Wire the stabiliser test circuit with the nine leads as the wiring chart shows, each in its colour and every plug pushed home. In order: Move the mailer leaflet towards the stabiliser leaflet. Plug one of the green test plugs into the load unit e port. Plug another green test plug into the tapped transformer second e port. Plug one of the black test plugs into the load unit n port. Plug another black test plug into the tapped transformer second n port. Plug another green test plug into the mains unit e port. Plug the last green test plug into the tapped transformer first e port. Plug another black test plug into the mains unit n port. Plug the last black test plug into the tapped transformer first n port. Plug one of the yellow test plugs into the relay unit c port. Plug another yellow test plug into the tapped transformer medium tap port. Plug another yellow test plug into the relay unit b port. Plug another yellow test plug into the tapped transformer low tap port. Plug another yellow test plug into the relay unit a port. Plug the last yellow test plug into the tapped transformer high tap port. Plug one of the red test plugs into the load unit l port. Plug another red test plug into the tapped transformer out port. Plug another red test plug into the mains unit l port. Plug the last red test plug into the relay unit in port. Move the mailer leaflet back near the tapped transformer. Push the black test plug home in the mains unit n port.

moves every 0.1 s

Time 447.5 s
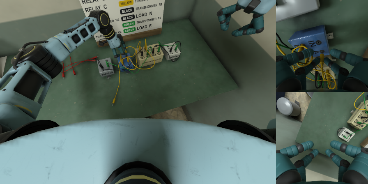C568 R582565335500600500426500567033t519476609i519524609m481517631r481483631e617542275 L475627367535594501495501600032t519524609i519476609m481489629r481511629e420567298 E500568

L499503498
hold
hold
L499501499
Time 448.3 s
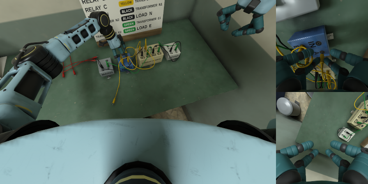C568 R582565335500600500426500567033t519476609i519524609m481517631r481483631e617543275 L475627367535594501495501600032t519524609i519476609m481489629r481511629e420567298 E500568

L500506499
L500507498
hold
hold
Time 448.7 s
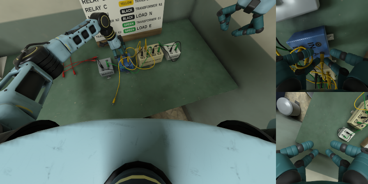C568 R582565335500600500426500567033t519476609i519524609m481517631r481483631e617543275 L475629367535594501495501600032t519524609i519476609m481489629r481512629e421568298 E500568

hold
L499503499m500497499r500503499
Lm500493498r500509499
Lm500493498r500508498
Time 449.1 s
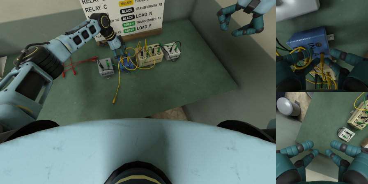C568 R582565335500600500426500567033t519476609i519524609m481517631r481483631e617543275 L475629367535594501495501600032t519524609i519476609m481487628r481514629e421568298 E500568

Lm500492498r500509499
Lm500496502r500502501
Lm500500503r500499503
Lm500504502r500495502
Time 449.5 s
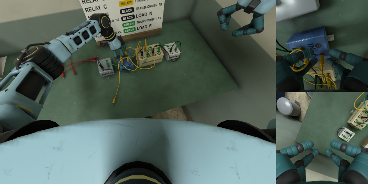C568 R582565335500600500426500567033t519476609i519524609m481517631r481483631e617542275 L475629367535594501495501600032t519524609i519476609m481481628r481520629e421568298 E500568

Lm500502503r500497502
Lr500498501
hold
hold
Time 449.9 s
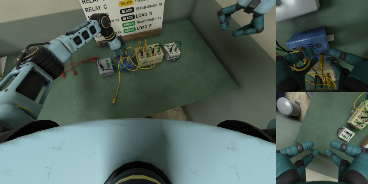C568 R582565335500600500426500567033t519476609i519524609m481517631r481483631e617542275 L475629367535594501495501600032t519524609i519476609m481483631r481517630e421568298 E500568

L499498499
L499490499501500500500m500501500
L498483499
L498483498
